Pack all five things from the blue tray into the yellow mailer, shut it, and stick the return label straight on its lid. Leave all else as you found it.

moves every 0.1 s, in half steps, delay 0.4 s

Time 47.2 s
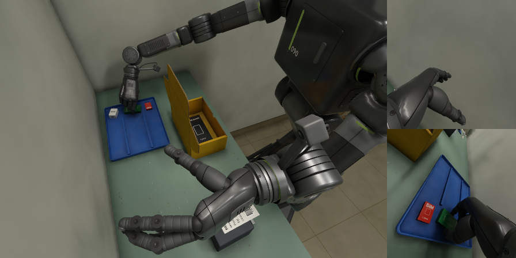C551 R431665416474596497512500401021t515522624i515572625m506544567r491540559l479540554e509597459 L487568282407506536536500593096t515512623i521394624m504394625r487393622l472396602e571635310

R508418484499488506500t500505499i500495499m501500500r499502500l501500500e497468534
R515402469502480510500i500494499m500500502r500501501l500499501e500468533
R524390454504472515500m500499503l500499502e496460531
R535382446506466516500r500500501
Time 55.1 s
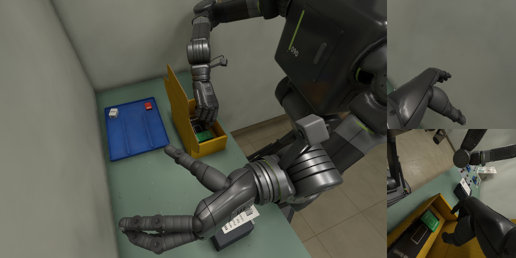C551 R508635375474596490550504414034t515513624i515581625m506544574r490540566l479539560e513589476 L487568282407506536536500593096t515512623i521394624m504394625r487393622l472396602e571635310

R438388519e487442494
R424406524497504496500e493458497
R410442530497504496500e496476498
R399484536e501494503
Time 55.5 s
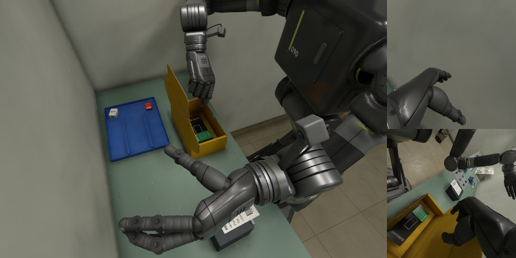C551 R501610377471595494550510414034t515513624i515581625m506544574r490540566l479539560e508576474 L487568282407506536536500593096t515512623i521394624m504394625r487393622l472396602e571635310

R399530540501502498500
R407566542504500497500
R422592543505500498500
R433604543507500499500
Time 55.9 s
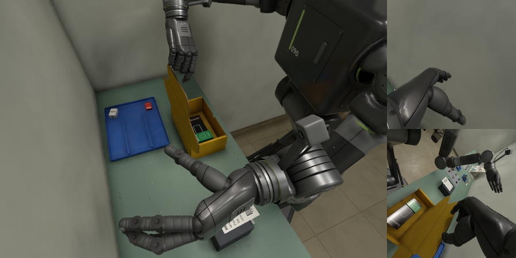C551 R487592382472596494547508412034t515513624i515581625m506544574r490540566l479539560e506567474 L487568282407506536536500593096t515512623i521394624m504394625r487393622l472396602e571635310

R441610545505502498500
R446612548506502496500
R454612551505504494500e506536496
R458610555504506491500e503532493
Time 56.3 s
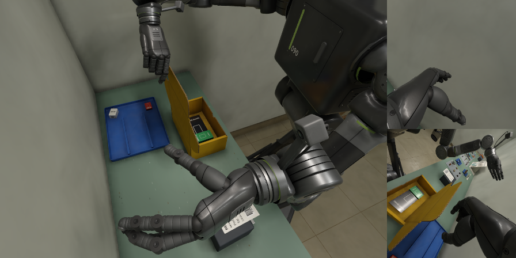C551 R469602390474597495547508412034t515513624i515581625m506544574r490540566l479539560e507572474 L486568282407506536536500593096t515512623i521394624m504394625r487393622l472396602e571635310

R460610561502510487500
R465606565501512485500
R469602569500514482500
R473592571499516479500
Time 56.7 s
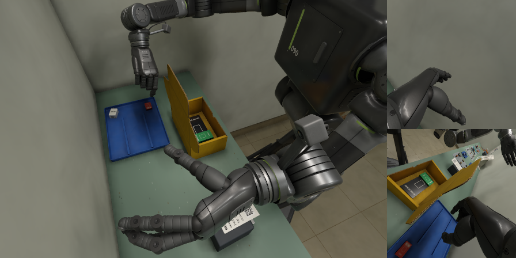C551 R458624399477597499547510412034t515513624i515581625m506544574r490540566l479539560e508580473 L487568282407506536536500593096t515512623i521394624m504394625r487393622l472396602e571635310

R478574560499514479500
R485552546499512484500
R494528526498506490500
R498510513
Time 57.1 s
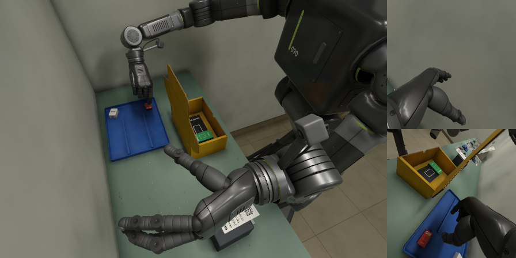C551 R451645411488599501541506409034t515513624i515581625m506544574r490540566l479539560e509587470 L487568282407506536536500593096t515512623i521394624m504394625r487393622l472396602e571635310

R501500503
hold
hold
R502504501i500499500
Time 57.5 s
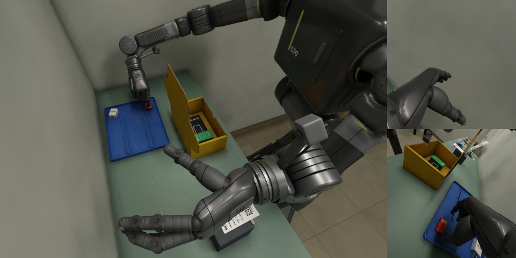C551 R448657421500600499534499406034t515513624i515581625m506544574r490540566l479539560e508591463 L486568282407506536536500593096t515512623i521394624m504394625r487393622l472396602e571635310

R502512501t500501500
R502522501
R500524500
R500526500
R503524499
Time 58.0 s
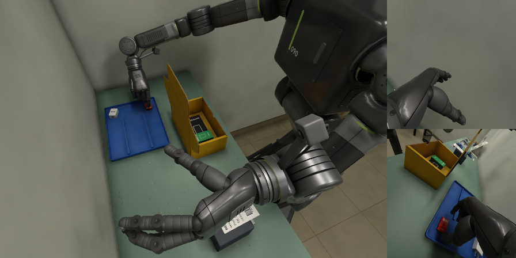C551 R448658422500600500534500406034t515513624i515580625m506544574r490540566l479539560e508591463 L487568282407506536536500593096t515512623i521394624m504394625r487393622l472396602e571635310

R503520499
R503514499
hold
R502502501
